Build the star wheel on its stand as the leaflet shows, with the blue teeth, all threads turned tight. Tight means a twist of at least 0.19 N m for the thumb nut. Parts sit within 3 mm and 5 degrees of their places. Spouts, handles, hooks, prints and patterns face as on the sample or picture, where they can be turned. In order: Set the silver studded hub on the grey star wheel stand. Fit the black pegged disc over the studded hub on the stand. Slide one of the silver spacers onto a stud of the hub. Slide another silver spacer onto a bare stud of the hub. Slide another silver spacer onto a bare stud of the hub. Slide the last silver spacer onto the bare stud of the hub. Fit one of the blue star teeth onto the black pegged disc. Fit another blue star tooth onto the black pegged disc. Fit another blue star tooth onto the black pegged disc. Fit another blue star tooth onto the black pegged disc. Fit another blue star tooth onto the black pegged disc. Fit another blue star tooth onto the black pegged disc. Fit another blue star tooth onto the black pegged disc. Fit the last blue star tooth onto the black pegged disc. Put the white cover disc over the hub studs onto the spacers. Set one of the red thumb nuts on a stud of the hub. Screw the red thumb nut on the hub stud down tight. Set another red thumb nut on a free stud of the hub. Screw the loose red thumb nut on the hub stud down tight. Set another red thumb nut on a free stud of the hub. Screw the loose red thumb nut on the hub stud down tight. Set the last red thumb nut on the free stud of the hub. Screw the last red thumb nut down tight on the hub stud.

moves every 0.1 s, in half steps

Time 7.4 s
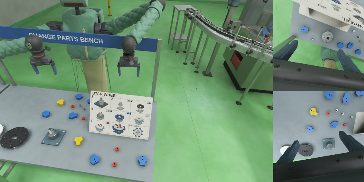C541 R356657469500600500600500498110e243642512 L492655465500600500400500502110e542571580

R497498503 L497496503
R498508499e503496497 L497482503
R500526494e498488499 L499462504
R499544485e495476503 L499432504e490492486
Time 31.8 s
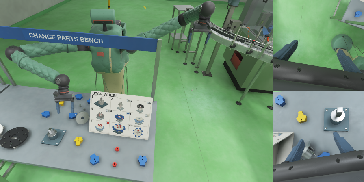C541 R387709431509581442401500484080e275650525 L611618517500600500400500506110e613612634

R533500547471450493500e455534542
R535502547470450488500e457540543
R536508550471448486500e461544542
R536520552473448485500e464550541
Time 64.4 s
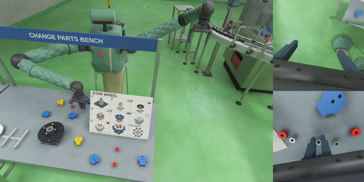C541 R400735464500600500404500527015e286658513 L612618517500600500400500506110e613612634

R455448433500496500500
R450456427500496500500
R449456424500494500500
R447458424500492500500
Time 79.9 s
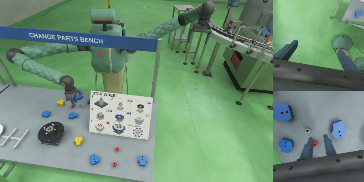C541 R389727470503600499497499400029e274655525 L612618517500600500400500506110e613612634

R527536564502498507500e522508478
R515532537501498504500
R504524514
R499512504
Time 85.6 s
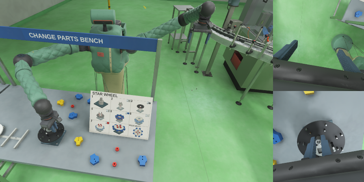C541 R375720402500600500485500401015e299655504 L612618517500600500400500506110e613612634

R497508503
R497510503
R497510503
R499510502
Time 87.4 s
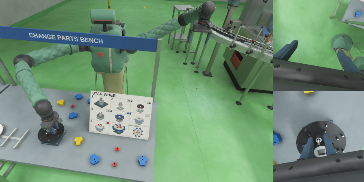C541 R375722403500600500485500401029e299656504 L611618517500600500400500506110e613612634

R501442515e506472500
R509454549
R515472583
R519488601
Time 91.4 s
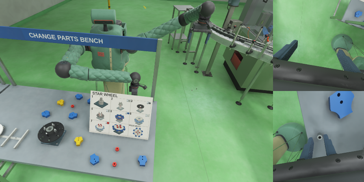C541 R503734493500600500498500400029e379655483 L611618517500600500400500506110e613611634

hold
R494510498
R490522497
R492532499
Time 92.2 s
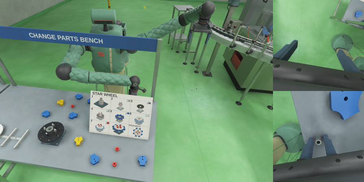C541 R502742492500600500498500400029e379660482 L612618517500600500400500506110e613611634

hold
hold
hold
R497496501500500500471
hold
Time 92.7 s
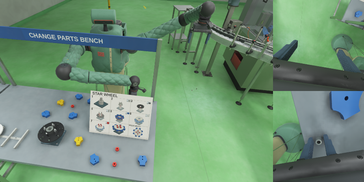C541 R502742493500600500498500400029e379660482 L612618517500600500400500506110e613611634

hold
hold
hold
hold
R497490501
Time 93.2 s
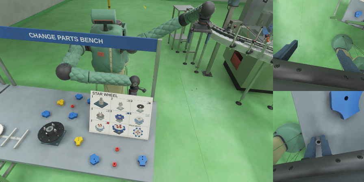C541 R502742493500600500498500400015e379660482 L612618517500600500400500506110e613611634

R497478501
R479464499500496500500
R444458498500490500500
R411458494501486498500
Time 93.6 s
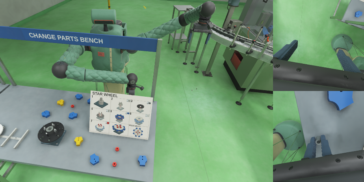C541 R495735492500600500503500400015e373656483 L612618517500600500400500506110e613611634

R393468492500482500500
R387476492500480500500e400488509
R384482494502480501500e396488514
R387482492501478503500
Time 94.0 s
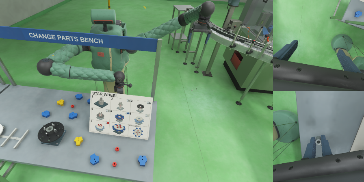C541 R471731490501600500517500401016e349652485 L611618517500600500400500506110e613612634

R387482492499476502500
R387482490500474500500
R387482490500474500500
R387480486499474502500e400496537
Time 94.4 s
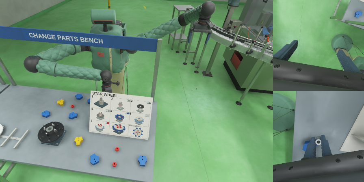C541 R447727488501600500536499407015e325651492 L611618517500600500400500506110e613612634

R389482480499474502500e405496540
R391482473502472501500e410498544
R395482468502472501500e411504547
R398480458500472500500e419502547
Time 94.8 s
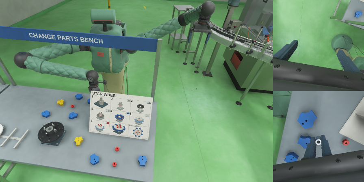C541 R424724481500600500554500416015e303650502 L611618517500600500400500506110e613612634

R400480451499470502500
R404478441499470502500
R410480435500470500500
R415480426500470500500
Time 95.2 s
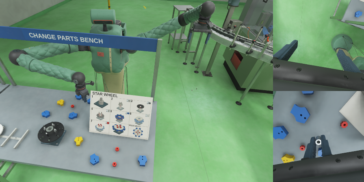C541 R404720468500600501571500430015e288651512 L611618517500600500400500506110e613612633

R421480421500472500500e474502521
R427480415497472501500e486500512
R433480409497472501500e494502504
R441482405500472500500e506504494
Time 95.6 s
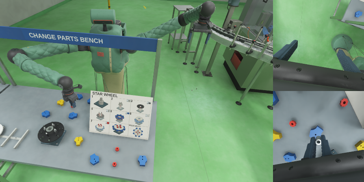C541 R390716449500600500584500446015e283651517 L612618517500600500400500506110e613612634

R446482402500472500500e515506486
R451482400498472499500e521504482
R453484400497474501500
R453480398497476501500
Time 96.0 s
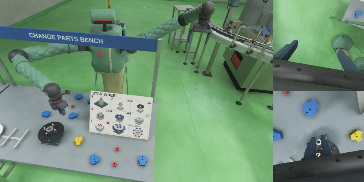C541 R380713430500600501592500462015e286652514 L611618517500600500400500506110e613612634

R455480399498478499500
R453482398498478499500
R452484396497478501500e550502464
R457494406497482501500
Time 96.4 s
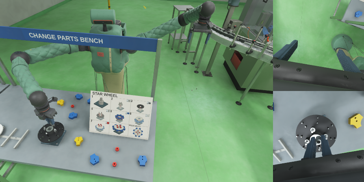C541 R369710405500600501598500479015e293653509 L611618517500600500400500506110e613612634

R461504414497484501500
R473516441497490501500
R487520470
R496516494
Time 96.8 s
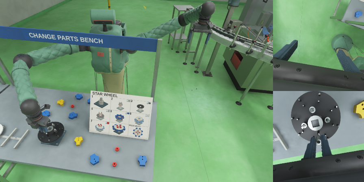C541 R365714395500600500599500485015e299655504 L612618516500600500400500506110e613612634

R499506504500500500500
hold
hold
hold
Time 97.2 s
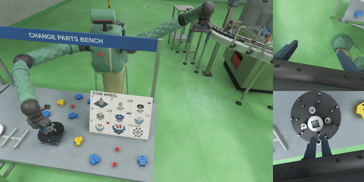C541 R365714395500600500599500485015e299655504 L612618517500600500400500506110e613612634

hold
hold
R497500503
R496502505
R498504506
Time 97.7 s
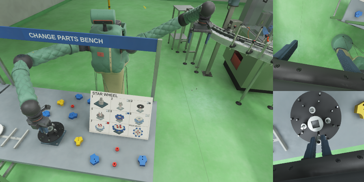C541 R365715395500600500599500485015e299656504 L612618517500600500400500506110e613612634

R499508504
R497510501
R497510501
R499508502
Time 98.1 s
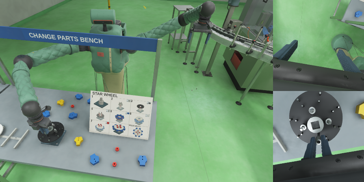C541 R365717395500600500599500485015e299657504 L612618517500600500400500506110e613612634

R499508504498500499500
R497508503
R497508501
R497508501
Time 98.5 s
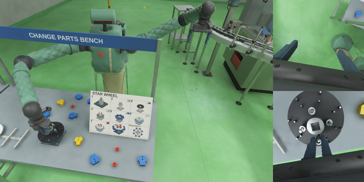C541 R365719395500600500599500485015e298658504 L612618517500600500400500506110e613612634

R499508502
R497508501
R499508502
R497510503
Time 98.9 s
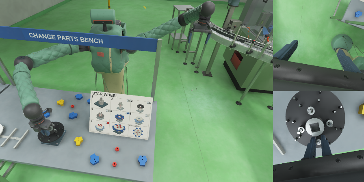C541 R365722395500600500599500485015e298659504 L612618517500600500400500506110e613612634

R497510503
R497510501
R499508502
R499508502
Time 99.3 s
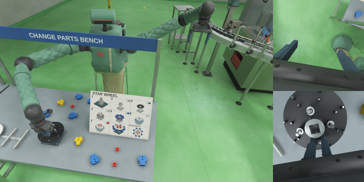C541 R365724395500600500599500485015e299660504 L612618517500600500400500506110e613612634

hold
R497500503
hold
hold
R499502502500500500540
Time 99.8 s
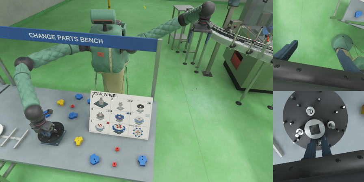C541 R365725395500600500599500485015e298661504 L612618517500600500400500506110e613612634

R499502502500500500540
R499500502500500500540
R497496501500500500530
hold
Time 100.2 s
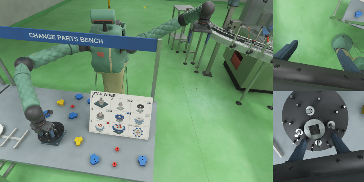C541 R365726395500600500599500485070e299661504 L612618517500600500400500506110e613612634

hold
R499494504
R499482504
R497466501
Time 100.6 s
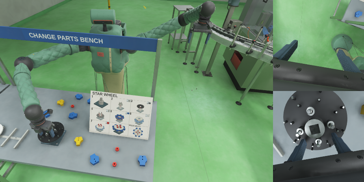C541 R365723395500600500599500485070e298660504 L611618517500600500400500506110e613612634

R497450501e515478492
R500442506
R512452535500496500500
R522474568501494498500
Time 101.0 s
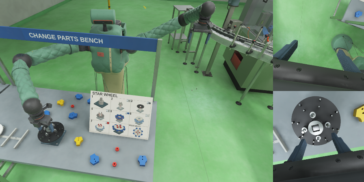C541 R367714400500600500599500486070e297655505 L612618517500600500400500506110e613612634

R529496592501490498500
R533510599500488500500
R536518602500488500500e469502524
R537520605500486500500
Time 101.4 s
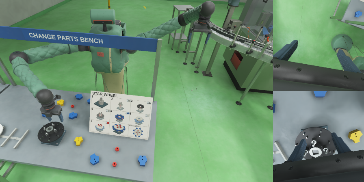C541 R374716420500600499600500494070e288654512 L611618517500600500400500506110e613612634

R536520602502486501500
R537524605503486499500
R532530601501488498500
R533538599501488498500e486516510
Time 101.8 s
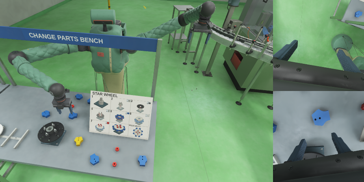C541 R382722442500600499600500504070e281657517 L612618517500600500400500506110e613612634

R525548578502490501500e492518504
R519558557502492501500e499526497
R510554533e504528493
R503534511501498498500e504518495
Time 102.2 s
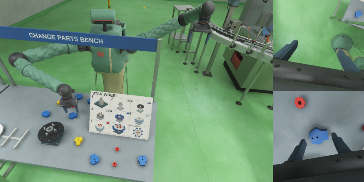C541 R385733451500600500600500509070e279661519 L612618517500600500400500506110e613612633

R499514502
hold
hold
hold
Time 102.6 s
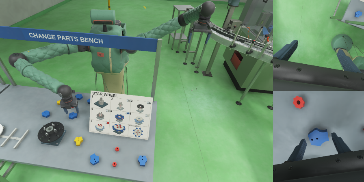C541 R385734451500600500600500509070e279661519 L612618517500600500400500506110e613613633

R497508503
R497520503
R497530503
R497532503
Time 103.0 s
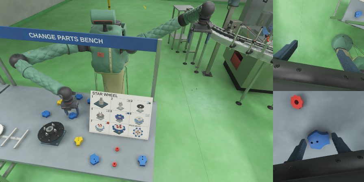C541 R385739452500600500600500509070e279663518 L612618517500600500400500506110e613613633

R497522503
hold
R499496502
hold
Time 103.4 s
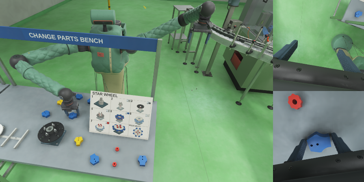C541 R385741452500600500600500509070e279665518 L612618517500600500400500506110e613613633

R499496502500498500460
R499498502500498500460
R497498501500500500460
R497498501500500500460
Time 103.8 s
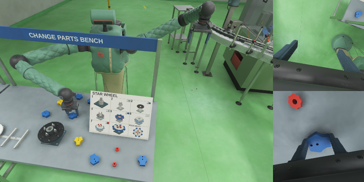C541 R385741452500600500600500510057e279665518 L612618517500600500400500506110e613613633

R497498501500500500490
R499498502500500500490
R499496502500500500490
R499484502
R499468497
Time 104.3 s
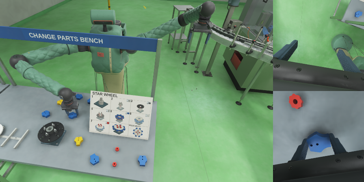C541 R385740451500600500599500510057e279665518 L612618517500600500400500506110e613613633

R497450478498498499500
R496438454500496500500
R498434434500492500500e535474471
R498438422500490500500e543474466
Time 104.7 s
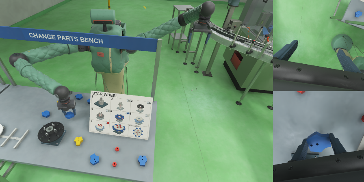C541 R385727441500600500599500514057e283660516 L612618517500600500400500506110e613612633

R498442417498490499500e545480464
R496444417498490499500e545484466
R496444415498492499500e552482462
R496448417500492500500
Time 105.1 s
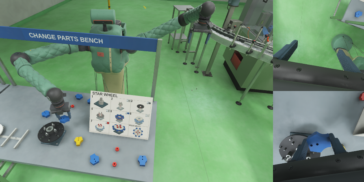C541 R385716422501600501598499521057e291655510 L611618517500600500400500506110e613612634

R498460422499492502500
R498480434497494501500
R498514461
R496538486
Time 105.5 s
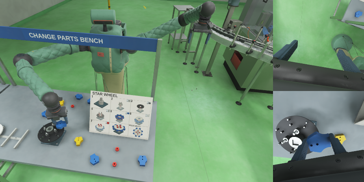C541 R385715410500600500597500524057e299654504 L612618516500600500400500506110e613612634

R496532501
hold
R499498504
hold
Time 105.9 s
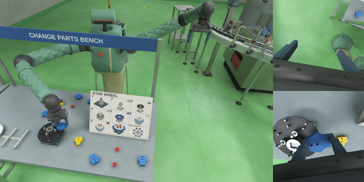C541 R384718410500600500597500524057e299656504 L611618517500600500400500506110e613612634

hold
R497502501
R497506503
R497508503
